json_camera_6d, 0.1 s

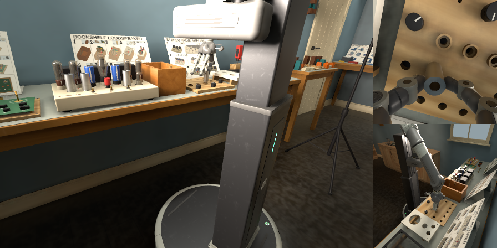R 125 -331 1215, -3 91 40, -62 30 -73, 24, tips 0 -25 175, 30 107 171, 0 22 177, -30 108 170. Base. Camera 1086, 4 -91 -41
{"arm": {"position": [0.125, -0.331, 1.215], "rotation": [0.788, 0.272, -0.553, -0.615, 0.298, -0.730], "gripper": 0.024, "thumb": [0.000, -0.025, 0.175], "index": [0.030, 0.107, 0.171], "middle": [0.000, 0.022, 0.177], "ring": [-0.030, 0.108, 0.170]}, "base": [0.000, 0.000, 0.000]}

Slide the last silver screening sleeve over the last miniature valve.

{"arm": {"position": [0.125, -0.332, 1.215], "rotation": [0.788, 0.272, -0.553, -0.615, 0.298, -0.730], "gripper": 0.009, "thumb": [0.000, 0.005, 0.161], "index": [0.030, 0.100, 0.175], "middle": [0.000, -0.024, 0.151], "ring": [-0.030, 0.104, 0.173]}, "base": [0.000, 0.000, 0.000]}
